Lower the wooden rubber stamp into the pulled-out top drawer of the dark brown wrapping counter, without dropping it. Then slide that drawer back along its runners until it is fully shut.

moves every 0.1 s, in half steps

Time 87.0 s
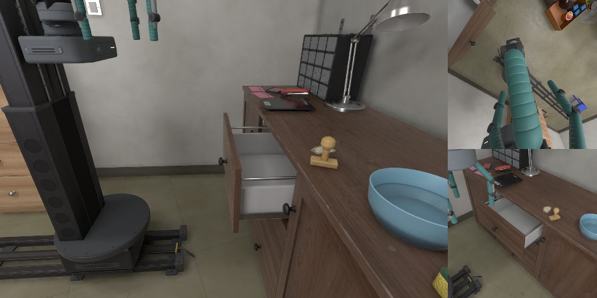C527 R449503380500600500507500400128e407409416

hold
B504500500
B516500500
B532500499
B545500499
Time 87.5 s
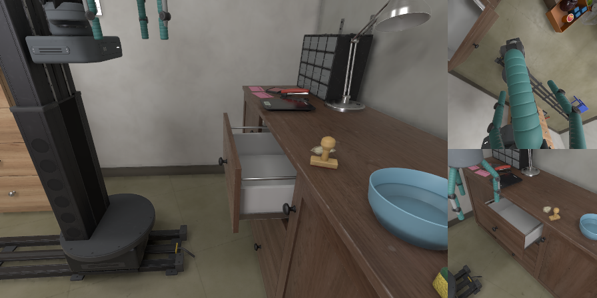C527 R457502381500600500507500400128e413409417

B554500499
B558500499
B558500499
B551500499
B540500499
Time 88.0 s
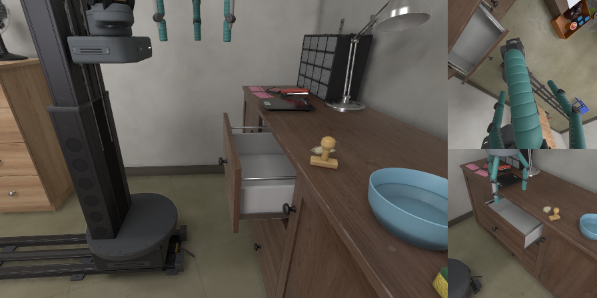C527 R487503383499600500507500400128e443409418

B526500499
hold
hold
hold
hold
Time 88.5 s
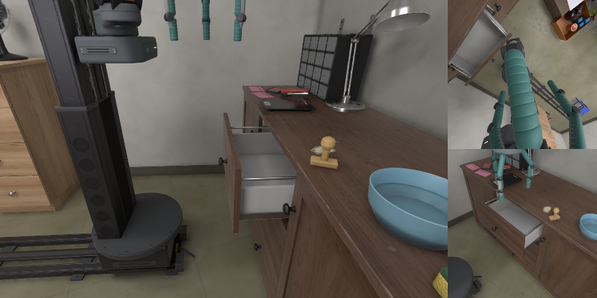C527 R490502383500600500506500400128e449409419

hold
hold
hold
hold
R519512499495502493460
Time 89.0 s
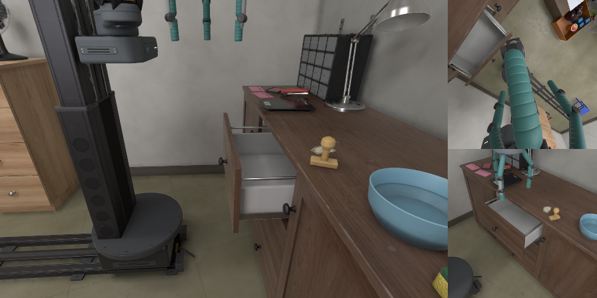C527 R491503383500600500506500400128e449409419

R540528499492502486460
R560542499489502481460
R575550496486504476460
R585554496484504470460
R588556497483504468460
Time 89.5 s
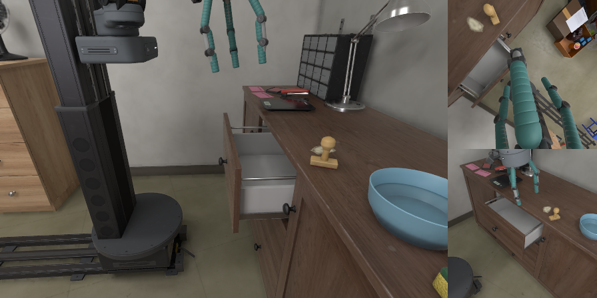C527 R509516382520597488502487401094e454410419

R587556495483506468467
R588556497483506468500
R588556497483504468500
R588556497483504468500
R585554496483504468500
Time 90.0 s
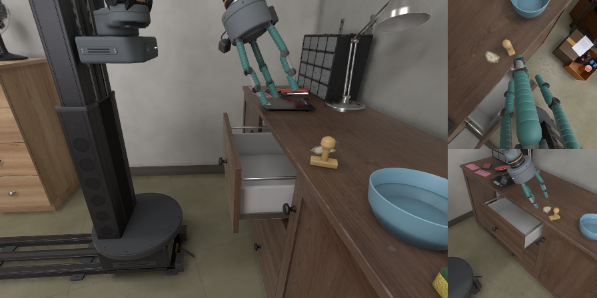C527 R533531381545585472492473404066e470418418

R583552496482504471500
R571546497484504474500
R559538498487504478500
R545528498490502482500
R532520500494502487500
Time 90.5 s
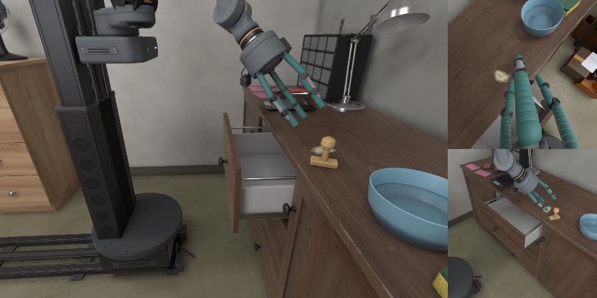C527 R549541380559571462483465408066e487432417

R516510499
R504504499498500497500
R500500500
hold
R503502498
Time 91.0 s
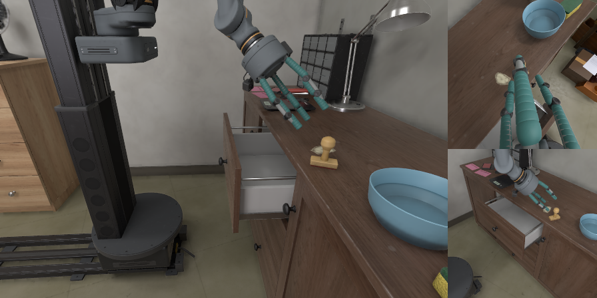C527 R550542380561569461482464409066e489435417

R514518492
R527534483501500502500
R536544478
R537544476
R534542479
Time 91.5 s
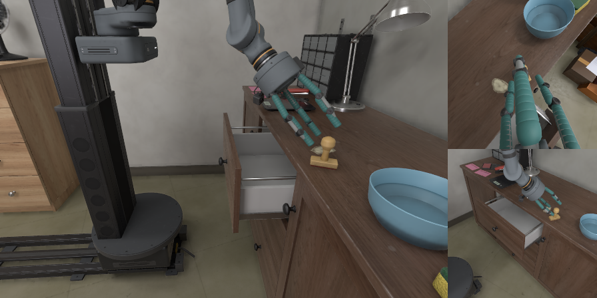C527 R558552375560570461482464408066e494444414

R532536480
R527530483
R522524487
R511514492
hold
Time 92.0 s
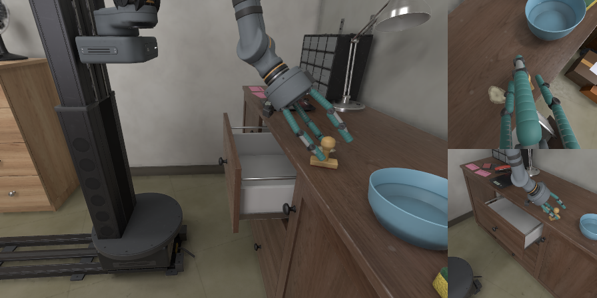C527 R564558371560570461482464408066e497453412

hold
R500500500500500500460
R500500500500500500460
R500500500500500500460
R500500500500500500460
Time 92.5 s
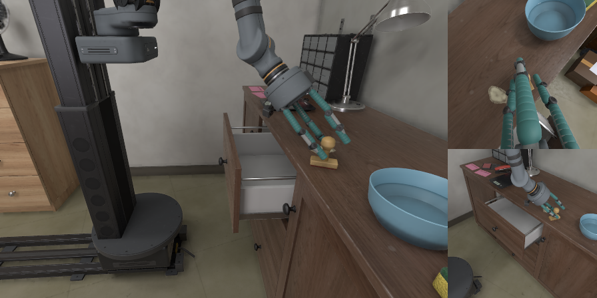C527 R564558371560570461482464408049e497453412

R500500500500500500463
hold
hold
hold
hold
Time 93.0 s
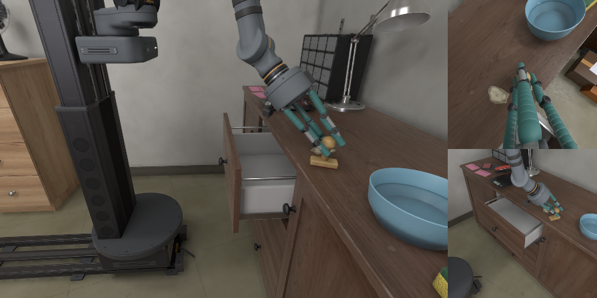C527 R564558371560570461482464408029e497453412

hold
hold
hold
R498478501
R495454503
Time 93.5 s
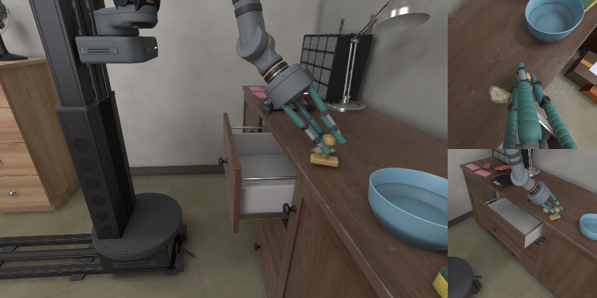C527 R563555372560570461482464408029e497452413

R486432515500506500500
R473426528500512500500
R460446545500522500500
R453474555500532500500
R450494562498536501500
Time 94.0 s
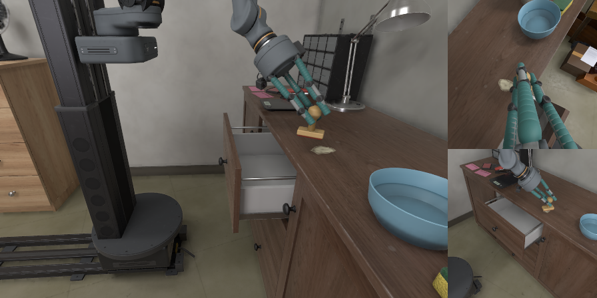C527 R554542382553569452466465413029e495436424

R449502563498538501500
R446502562498538501500
R445502561500538503500
R446502562500540503500
R447504564498540501500
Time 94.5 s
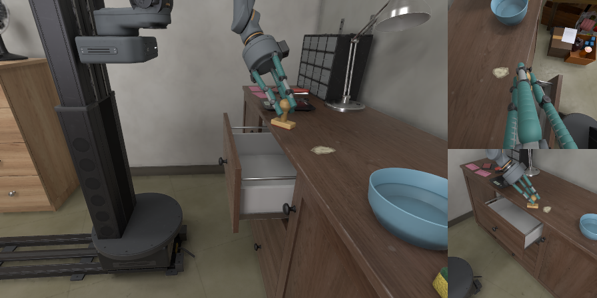C527 R540542399534570437439465429029e502433446

R447510564498538501500
R449520560498536501500
R458536549498528501500
R471550535500520500500
R484548519500512500500
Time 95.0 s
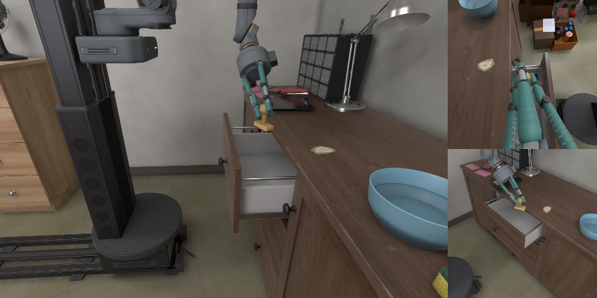C527 R530551411517569430423464447029e509440463

R493536507
R498518501
R500506500
hold
hold
R500522500
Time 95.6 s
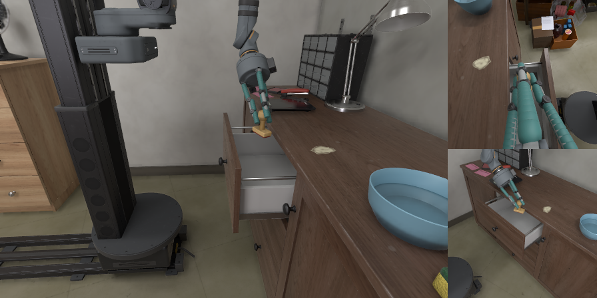C527 R530554412516569430423464447029e512444464

R503548500
R504576499
R506592501
R503602500503500500500
R501606502
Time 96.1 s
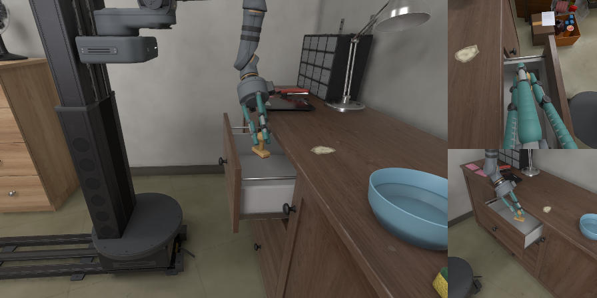C527 R531574411515569429423463448029e518464464

R501606502
R501604502
R501600502
R500592503
R500576503502498499500
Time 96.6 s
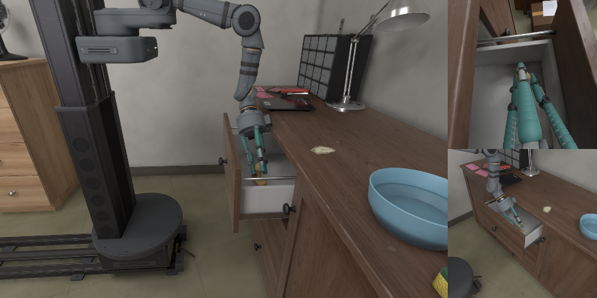C527 R531601412515569429422464448029e517491464

R500500500500500500500
hold
hold
hold
hold
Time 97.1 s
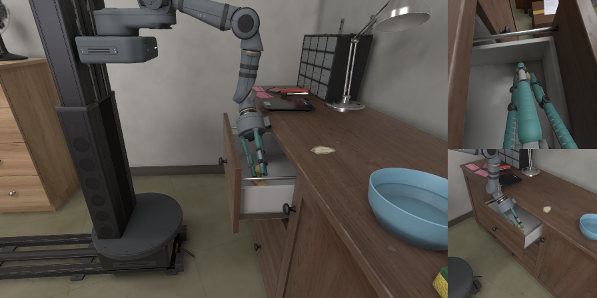C527 R531601412516569430422465448029e517491464

hold
R497498500498502501500
R492498499498506501500
R488498501500508500500
R487498499500510500500
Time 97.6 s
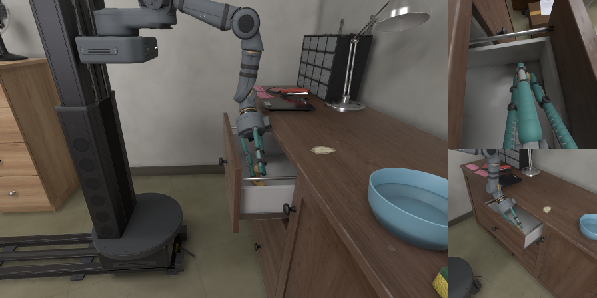C527 R529601412512569429420464451029e517491465

R487498499501510502500
R487498499501510502500
R489500498500508500500
R489504498500506500500
R490508500500506500500
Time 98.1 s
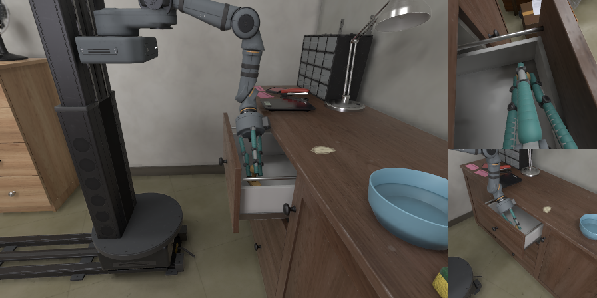C527 R526601411506569428417464458029e517491465

R494510499
R497510500500502500500
R500510500
R500510500
R500512500
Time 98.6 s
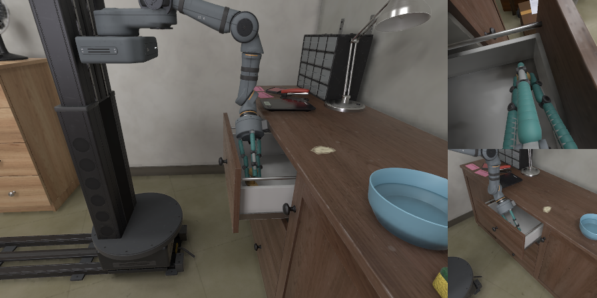C527 R525604411505569428416464459029e516494465

R500512500
R500512500
R500512500
R500512500
R501510502
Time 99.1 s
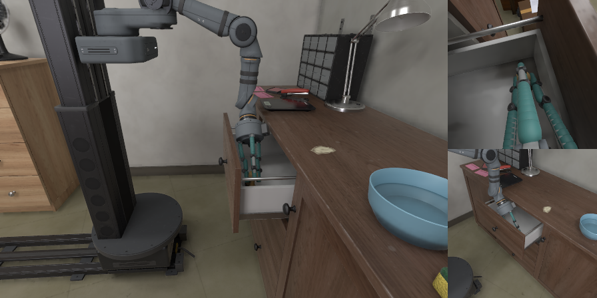C527 R525607411505569428416464459029e515497465

R501510502
R500512500
R500512500
R500512500
R500512500
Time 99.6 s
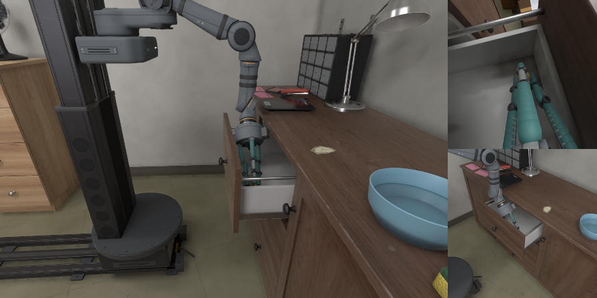C527 R525611411505569428416464459029e514501465

R500512500
R500510500
R500510500
R500512500
R500512500
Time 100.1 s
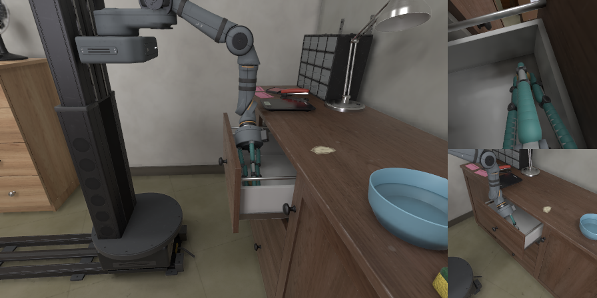C527 R525614411505569428416464459029e513504465

R498512501
R500512500
R500500500
hold
hold
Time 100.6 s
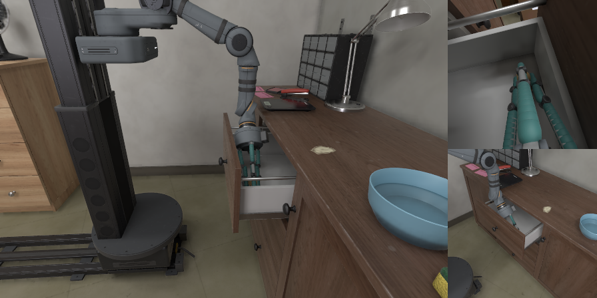C527 R525614411506569428416464459029e513505465

hold
hold
hold
R501500502500500500521
hold
hold
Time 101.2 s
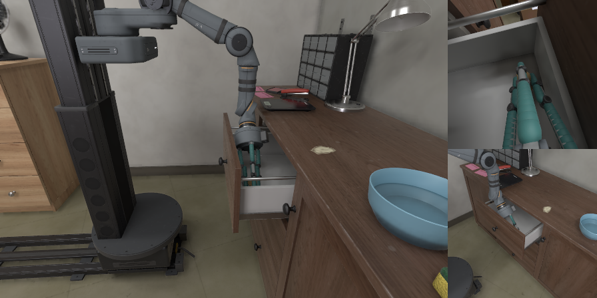C527 R525614411506569428416464459035e513505465

hold
hold
hold
R500496503
R499478516
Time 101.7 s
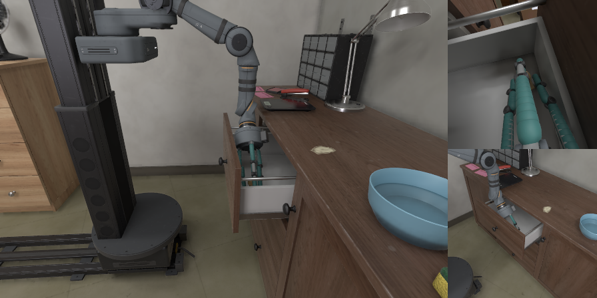C527 R525614411505569428416464459050e513504465

R498456526
R500428522
R500406510
R500394503
R499390498
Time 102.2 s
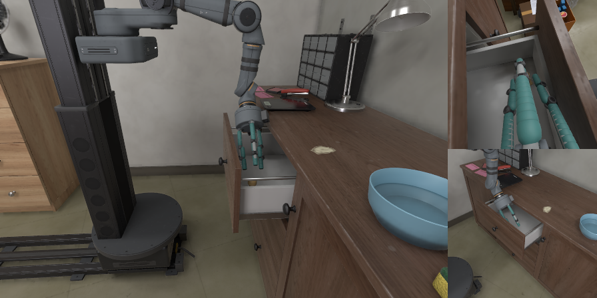C527 R525594416506570429417465458050e519484469

R499390498
R499394498497502502462
R499406498
R500420497498502501500
R500440497
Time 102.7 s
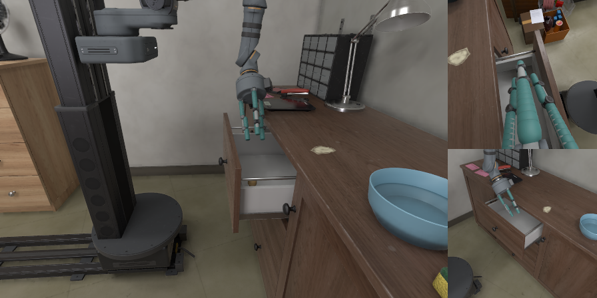C527 R525568416506570429416464458036e517458469

R499460498
R499482498
hold
R502500499
hold
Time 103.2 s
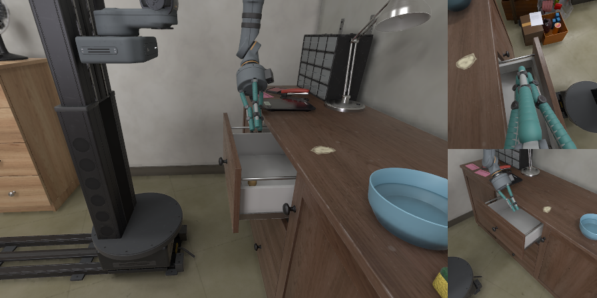C527 R525563416505570428416464459012e516453469

B499500500
B490500500
B475500500
B460500500
B450500499
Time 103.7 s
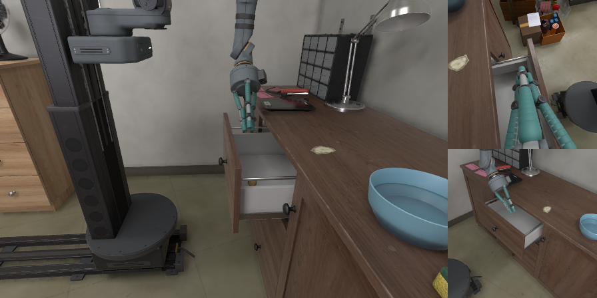C527 R517563415505569428416463459012e507453469

B445500499
B447499499
B455499500
B468500500
B484500500
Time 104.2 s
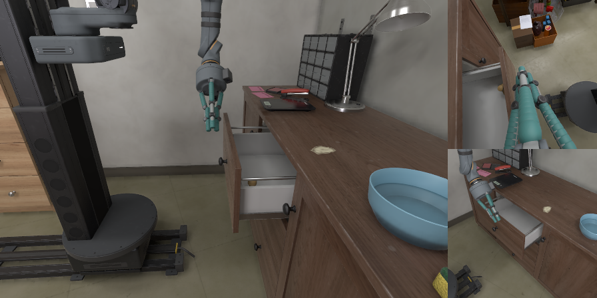C527 R490562413505569428416464459012e481453466

hold
hold
hold
hold
hold
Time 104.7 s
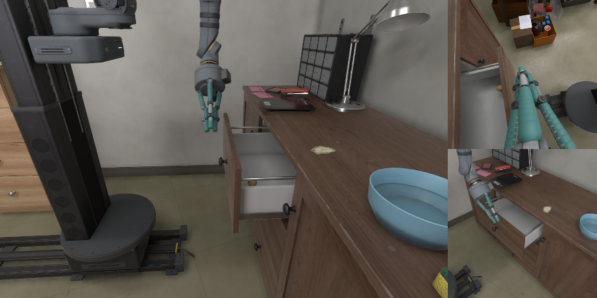C527 R490563413505569428416464459012e481453466

hold
hold
hold
R500512500500492500500
R503526500500484500500
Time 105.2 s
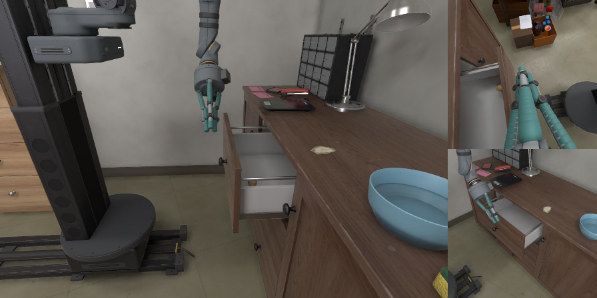C527 R490563413507569428417464457012e481453466

R504542499501474502500
R506550498503468500500
R507556500503464500500
R506558501503464500500
R507558503503462500500
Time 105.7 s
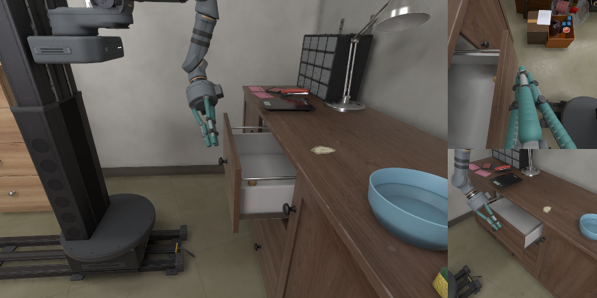C527 R491577413526570434433464436012e483467462

R507558503504462502500
R504558502504462502500
R506558501504464499500
R508556501504466499500
R515550504503468500500
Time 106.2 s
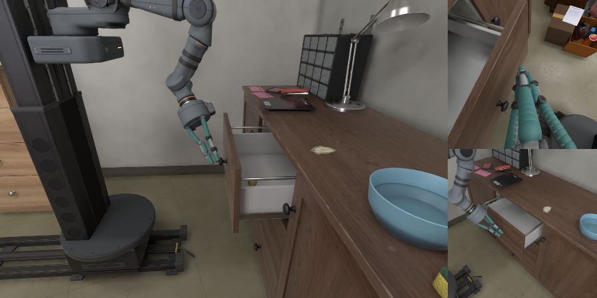C527 R493592413545572448458465416012e481484450

R525538504501474502500
R537526504501482502500
R541514503503490500500
R541506503503496500500
R552500505
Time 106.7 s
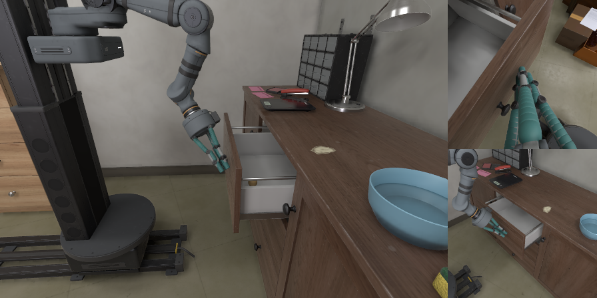C527 R501599414551573455471466411012e479488445

R575502509
R586502511
R583500510
R580496510
R577496509
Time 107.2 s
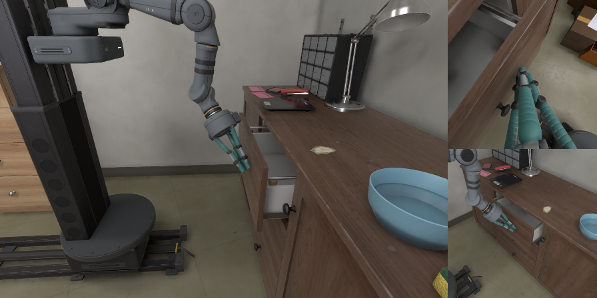C527 R520599415551573455471466411012e481486449

R579498511
R577498512
R567498512
R553498509
R537498508
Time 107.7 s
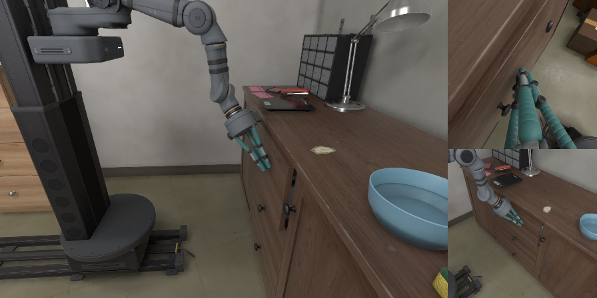C527 R537599417551573455471466411012e481489452

R527498508
R522498507
R518498505
R510500500
hold
